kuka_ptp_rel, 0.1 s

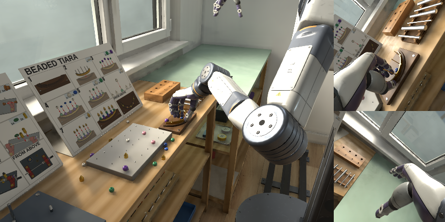R joints 118 77 -92 134 -99 84 -123, 431 -281 356, 0 0 -100, 100 0 0, 96, tips 15 -12 123, 21 106 124, 4 106 125, -13 107 122, -28 104 102. L joints 10 51 -40 128 15 -61 32, 442 187 42, 16 7 -98, -90 43 -12, 15, tips 15 -32 125, 21 -62 125, 4 -62 125, -13 -62 121, -27 -64 110. Torso joints 705. Base. Camera 113 969 475, 41 -80 -44, -89 -45 -1

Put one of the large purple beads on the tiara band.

L: PTP_REL {A1 1.31, A2 0.50, A3 0.69, A4 1.63, A5 1.84, A6 -2.07, A7 -0.06}
L: GRIP(14.5)
